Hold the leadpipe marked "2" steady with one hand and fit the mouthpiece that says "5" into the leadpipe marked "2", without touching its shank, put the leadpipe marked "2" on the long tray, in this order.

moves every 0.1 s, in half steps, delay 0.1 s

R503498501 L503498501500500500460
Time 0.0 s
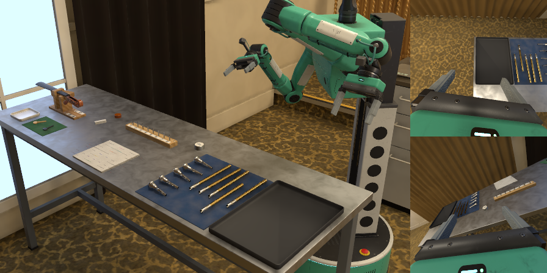C526 R531675767443522421427531561110e613731849 L607649577459581459438508578110e564588663

L502492503498498494460
L502482506496494486460
L499472510494490475461
L499460513492484465500
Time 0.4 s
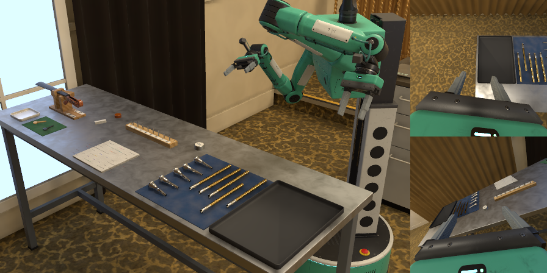C526 R531675767443522421427530561110e613731848 L607647577467583456436514576049e562590666

L498450515487478454500
L496442519484476446500
L494438520480472442500
L493436523477470441500
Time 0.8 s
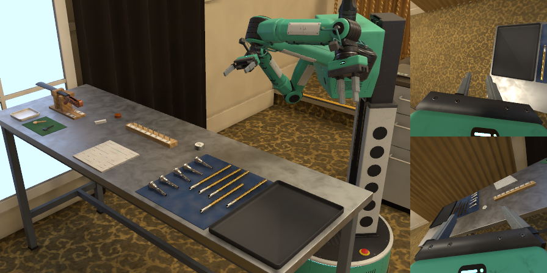C526 R531675767443522421427531561110e613731848 L606638580500585447435540564035e551608682

L490440525476468444500
R503498501 L487440527473468446500
L483444530471468447500
L478446533469464448500
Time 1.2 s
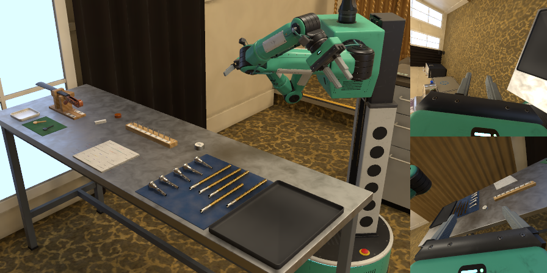C526 R531675767443522421427531561110e613731848 L602622587551560438450579535035e545637692

L475450535469464451500
L473452536467464452500
L471456540465462453500
L466460543464462454500
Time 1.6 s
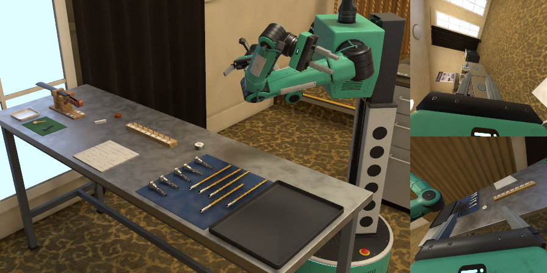C526 R531675767443522421427531561110e613731849 L595611595582520446478598504035e548664689

L462466545463462457500
L461470546460460459500e545588426
L457476549458460460500e551578420
L456482550458460460500
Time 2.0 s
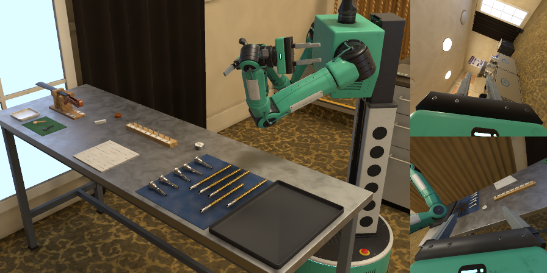C526 R531675767443522421427531561110e613731849 L587605604593484468509597477035e556686677

L454486551456462461500
L450492551456462464500
L449498549454462465500
L446502549453462464500
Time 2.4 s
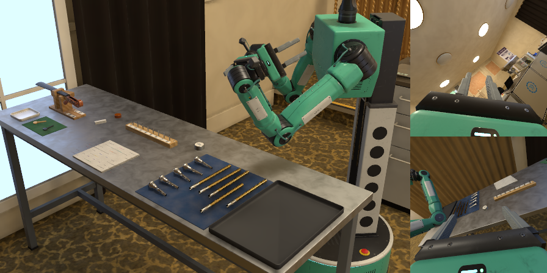C526 R531675767443522421427531561110e614730849 L574602616586450509548575454035e567698661

L443508548453462464500
L443514548452464466500
L440522548451464465500
L439528546451464465500
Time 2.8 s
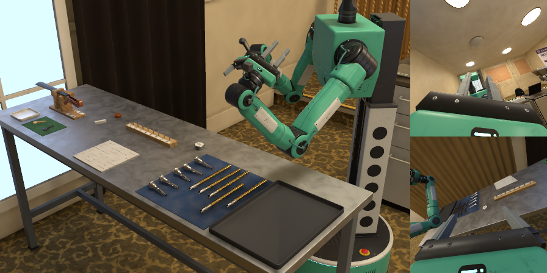C526 R531675767443522421427531561110e614730849 L560605626562439549578539451035e578702644

L437534543451464467500
L434540542450464466500
L432548539450466466500
L431556537449466468500
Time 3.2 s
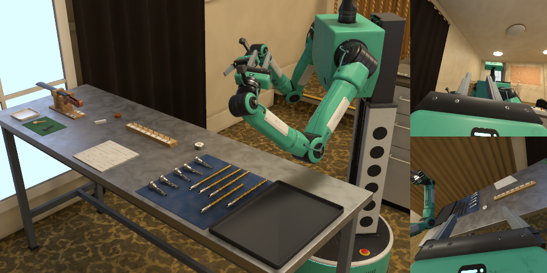C526 R531675767443522421427531561110e614730849 L545614636530450582594500466035e590700630

L430562535447466470500
L431568532447466470500
L429578531446464471500
L430586528443466474500
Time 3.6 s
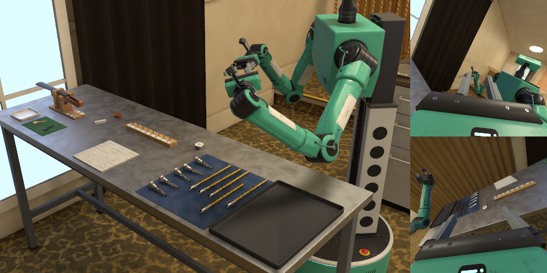C526 R531675767443522421427531561110e614730849 L530627642503477597596472491035e598695618

L433592521444468479500
L435596518445468481500
L440596514446472482500
L447594510446474487500
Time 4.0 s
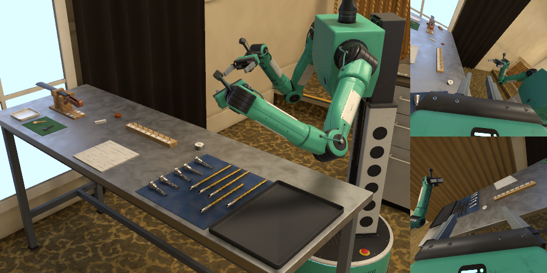C526 R531675767443522421427531561110e614730849 L513651648476524594585458532035e603689611

L452590507450478492500
L457586504452480492500
L463580502456482495500
L468576502458484498500e489500505
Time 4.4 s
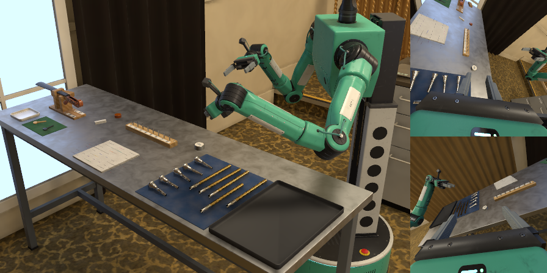C526 R531675767443522421427531561110e614730849 L502672649466557575574467558035e603684608

L469572501461488499500e488502508
L472572501464488499500e490502506
L476568499465490501500
L478564500467492500500
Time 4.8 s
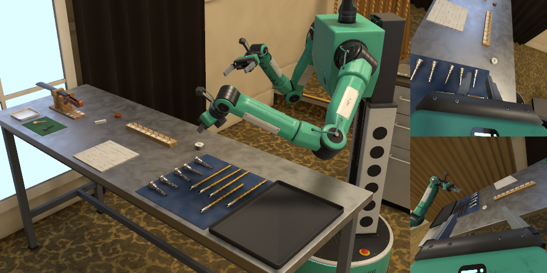C526 R531675767443522421427531561110e613731848 L495690649461576553568485572035e602684609

L478562500468492502500
L480562498469490503500
L478568500473490503500
L474574504475492502500
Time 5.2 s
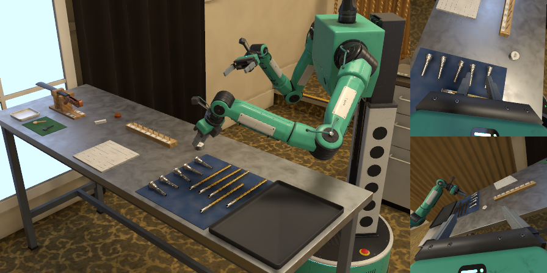C526 R531675767443522421427531561110e613731848 L489704648458585531563503578035e600685611

L472572508482494502500
L471560511491498501500
L479550511
L485534510
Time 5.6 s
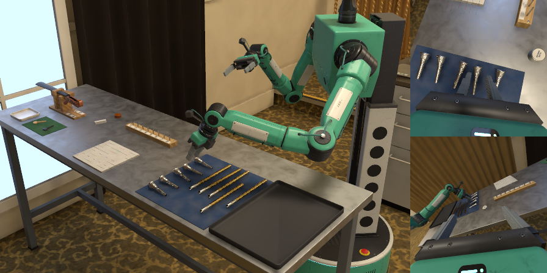C526 R531675767443522421427531561110e613731848 L483720650457588520560512579035e596689616

L493520507
hold
L501498502
hold
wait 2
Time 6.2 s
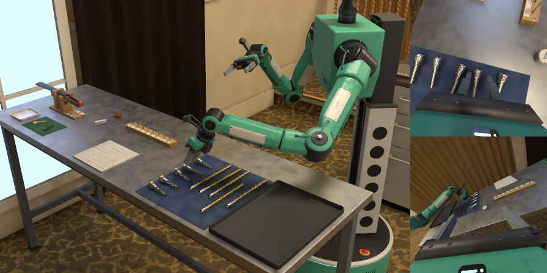C526 R531675767443522421427531561110e613731849 L481724650456588520560512579035e594691618

hold
L504494502
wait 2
L499498503
L493502507
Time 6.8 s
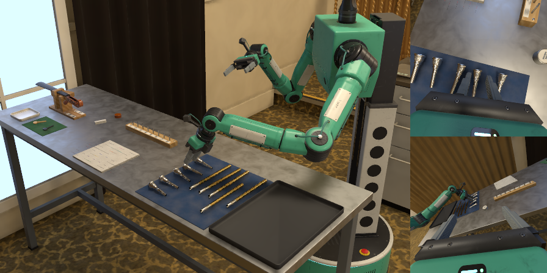C526 R531675767443522421427531561110e613731849 L481723651456588520560512579035e595691618

L485506510
L484514508
L485516507e487514520
L488518508499498503500
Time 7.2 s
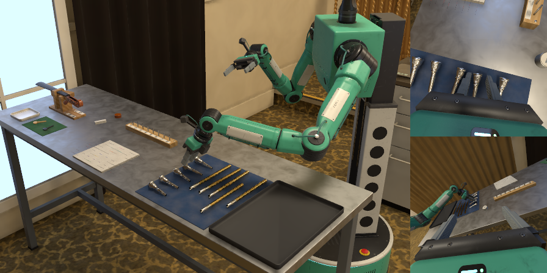C526 R531675767443522421427531561110e613731849 L479725652456588520560512579035e592692620

L490516506
L493512504500500500500
L496510505
L498508504
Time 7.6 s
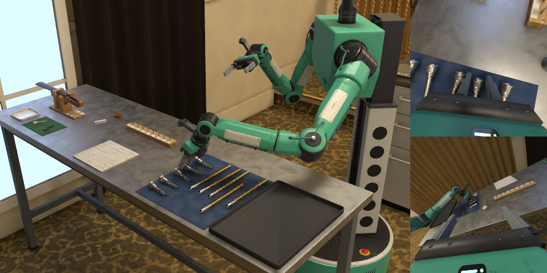C526 R531675767443522421427531561110e613731848 L475729653456587520560512579035e590694623

L499504503
L501500502
hold
hold
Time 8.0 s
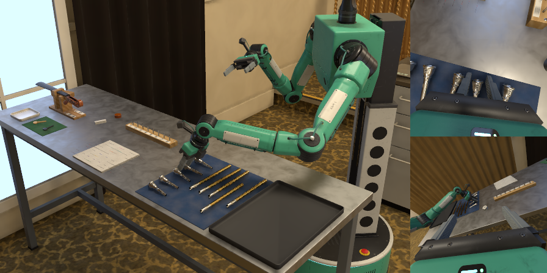C526 R531675767443522421427531561110e613731848 L475731653456587520560512579035e590695624

L501500502
L501502502
L503502501
hold
hold
L503502501500500500465
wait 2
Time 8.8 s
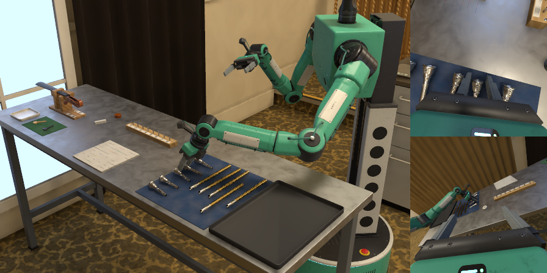C526 R531675767443522421427531561110e613731849 L475731653456587520560512579030e590695624

L501500502
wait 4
L501490502
L501476502
L503452501
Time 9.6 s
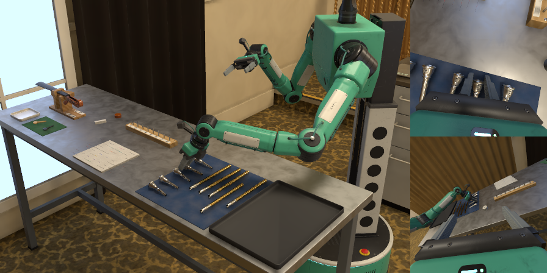C526 R531675767443522421427531561110e613731848 L475731653456587520560512579026e590695624

L504432502
L516428518500506500500
L536440541499514498500
L550460560500522500500
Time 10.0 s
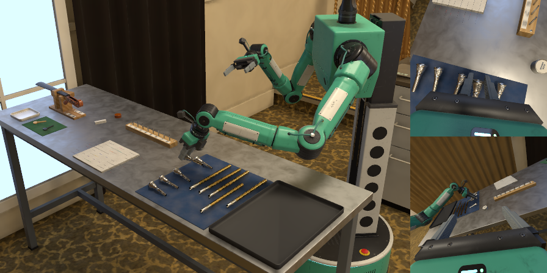C526 R531675767443522421427531561110e613731848 L476719655456587521561512578026e589691621

L560480571500526500500
L566494577500528500500
L567498578500528500500
L566500577502528499500e510516505
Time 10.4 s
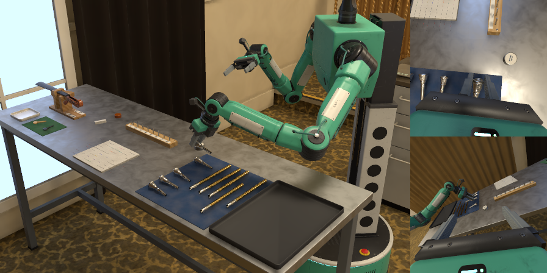C526 R531675767443522421427531561110e613731849 L486713667459587527572513568026e593691619

L567500578501528497500e508518509
L565500575500526500500
L563504573500526500500
L552516559502522499500
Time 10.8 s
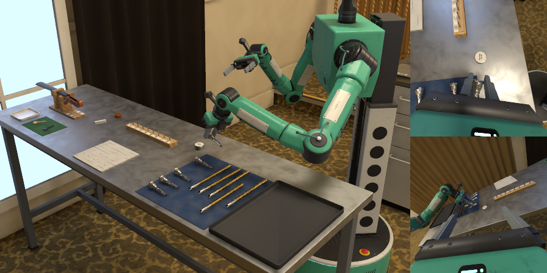C526 R531675767443522421427531561110e613731848 L500714684466588534585513552026e595694619

L538536545502516499500
L524550527500510500500
L510550512500504500500
L504544502
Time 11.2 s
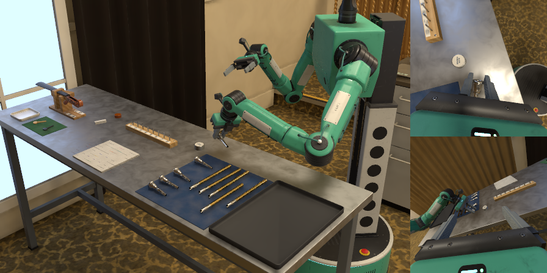C526 R531675767443522421427531561110e613731849 L510721696472587539591512538026e598698621

L503538501
L503530501
L503520501
L502510499
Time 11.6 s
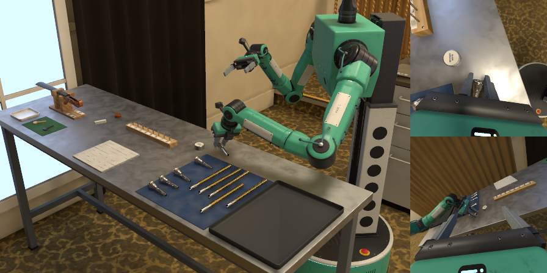C526 R531675767443522421427531561110e613731849 L511731696472587540592512538026e600701621

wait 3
L501500502
L501502502
L503502501
hold
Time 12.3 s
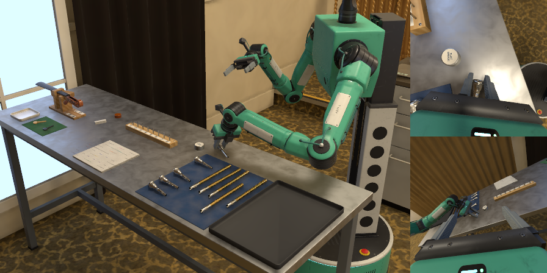C526 R531675767443522421427531561110e613731849 L510732696472587540592512538026e601701622

hold
L501498502
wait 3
R503498501500500500460 L503498501500500500510
R503498501500500500460 L503498501500500500509
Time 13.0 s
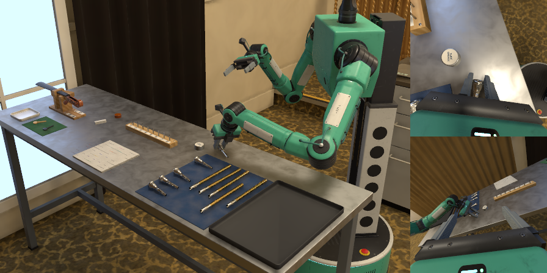C526 R531675767443522421427531561110e613731849 L510732696472588540592512538026e600701622

R503498501500500500460
R501498502500500500460
hold
hold
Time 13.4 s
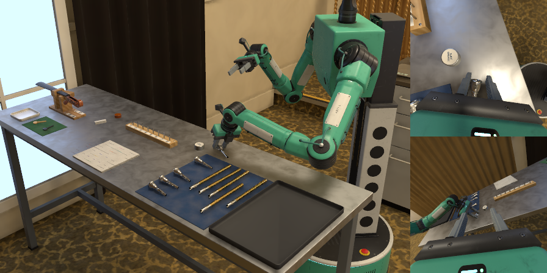C526 R531675767443522421427531561044e613731848 L510732696472587540592512538035e601701622

hold
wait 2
L503488501
L503472501
L501446497500498500500
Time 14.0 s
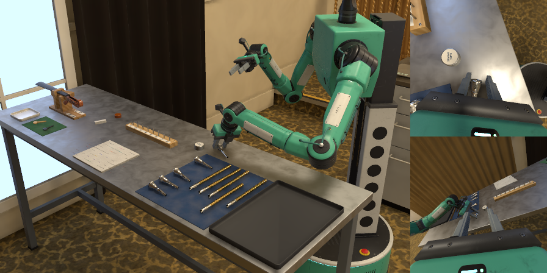C526 R531675767443522421427531561042e613730849 L511732696472588540592512538035e600701621

L500424493500496500500
L498430475500484500500
L498448452501472497500
L498468437502464496500
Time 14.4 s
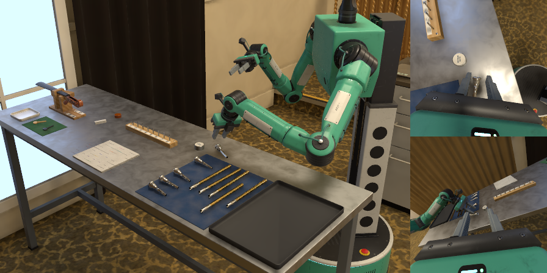C526 R531675767443522421427531561042e613730849 L510720695471587539590512541035e598696619

L498482437502464496500
L498492437502464496500
L497494436501462497500
R501502494503496501500 L497494436501462497500
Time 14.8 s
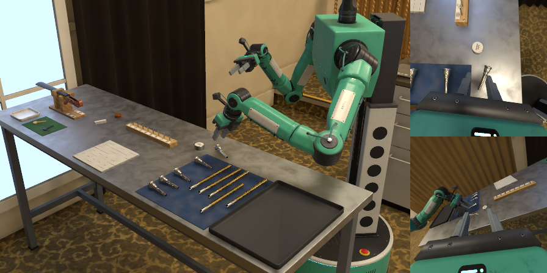C526 R531675767443522421427531561042e613730849 L510714680464588531575508566035e604693613

R498508485507492503500 L498494437501462497500
R492514472512486504500 L498492437501462497500
R490520462516482506500 L500492436502464496500e519496488
R486524452521476508500 L499494435502464496500
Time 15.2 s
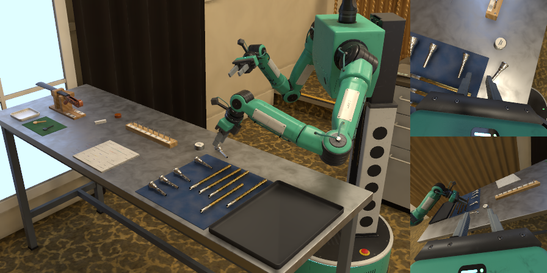C526 R530677763448525419423526558042e609729849 L509713665458589520553506585035e609690609

R487526446523474507500 L500494436501464497500
R484528446523472507500 L500492436501462497500
R484528446524472508500 L500492436501462497500
R484528446524472508500 L501492438501464497500
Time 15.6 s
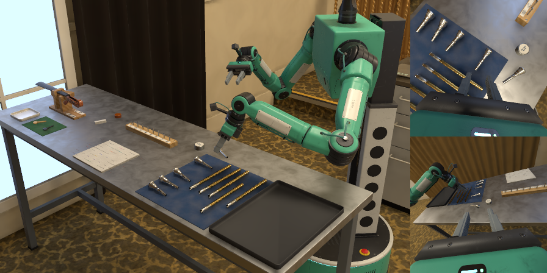C526 R526683751462537415412513545042e596724848 L508712651456589510527503596035e613688606

R486528448524472508500 L502492437501464497500
R486526448523472507500 L502492437501462497500
R484528449526472507500 L501492435502462496500
R484528449524474508500e443466456 L501494438502464496500
